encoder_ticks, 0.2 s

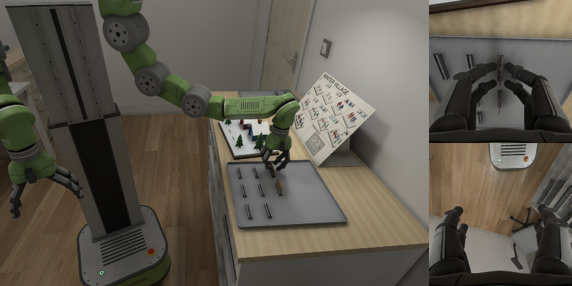R joints -14 -50 90 78 105 165 29, 367 -125 1006, 0 0 -100, 0 100 0, 126, tips 18 -74 147, 18 74 147, -18 74 147, -18 -74 147. L joints 50 26 29 45 136 125 -27, 429 609 906, 0 0 -100, 39 92 0, 12, tips 19 14 146, 18 -14 147, -18 -14 147, -18 15 146. Torso joints 772. Base. Camera 982 42 1524, -72 40 -57, 46 89 3
1888,1483,3075,2932,3240,3926,2376,126,18,-74,147,18,74,147,-18,74,147,-18,-74,147,2613,2343,2377,2564,3598,3468,1746,12,19,14,146,18,-14,147,-18,-14,147,-18,15,146,772,0,0,2048

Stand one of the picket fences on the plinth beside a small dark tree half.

1888,1483,3073,2934,3240,3925,2376,126,18,-74,147,18,74,147,-18,74,147,-18,-74,147,2614,2345,2358,2566,3616,3438,1763,4,19,9,146,18,-9,147,-18,-9,147,-18,11,146,773,0,0,2048
